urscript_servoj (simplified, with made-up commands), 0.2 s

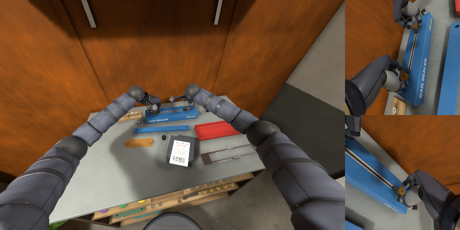R joints 70 18 -69 70 35 -71 36, 714 -96 71, 8 -18 -98, 98 19 4, 10, tips 16 29 124, 15 66 125, 6 43 72, -10 40 64, -21 39 58. L joints 60 25 -53 80 48 -66 -1, 680 108 72, 16 11 -98, -77 64 -5, 11, tips 14 -29 124, 16 -65 125, 6 -43 71, -10 -40 63, -21 -39 57. Torso joints 629. Base. Head 0 43. Camera 133 1 546, 73 0 -68, 0 -100 0
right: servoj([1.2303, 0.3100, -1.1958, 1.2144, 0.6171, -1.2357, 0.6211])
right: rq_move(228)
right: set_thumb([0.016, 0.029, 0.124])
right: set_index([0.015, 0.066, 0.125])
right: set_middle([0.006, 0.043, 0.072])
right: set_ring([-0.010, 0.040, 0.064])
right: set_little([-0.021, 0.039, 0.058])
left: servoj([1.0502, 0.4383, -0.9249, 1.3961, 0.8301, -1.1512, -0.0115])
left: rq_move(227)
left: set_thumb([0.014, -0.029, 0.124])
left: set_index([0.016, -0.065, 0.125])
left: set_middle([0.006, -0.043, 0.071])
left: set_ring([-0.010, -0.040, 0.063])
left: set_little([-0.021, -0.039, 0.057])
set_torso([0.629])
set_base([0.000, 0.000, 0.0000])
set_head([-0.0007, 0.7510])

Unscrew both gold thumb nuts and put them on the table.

right: servoj([1.2158, 0.3934, -1.1599, 1.2157, 0.8972, -1.0300, 0.1247])
right: rq_move(255)
right: set_thumb([0.017, 0.046, 0.119])
right: set_index([0.018, 0.049, 0.120])
right: set_middle([0.006, 0.043, 0.069])
right: set_ring([-0.010, 0.040, 0.061])
right: set_little([-0.020, 0.039, 0.056])
left: servoj([1.0432, 0.3616, -0.9449, 1.4250, 0.5130, -1.3293, 0.4563])
left: rq_move(255)
left: set_thumb([0.016, -0.040, 0.121])
left: set_index([0.017, -0.054, 0.122])
left: set_middle([0.006, -0.043, 0.068])
left: set_ring([-0.010, -0.040, 0.060])
left: set_little([-0.020, -0.039, 0.056])
set_head([0.0012, 0.7506])
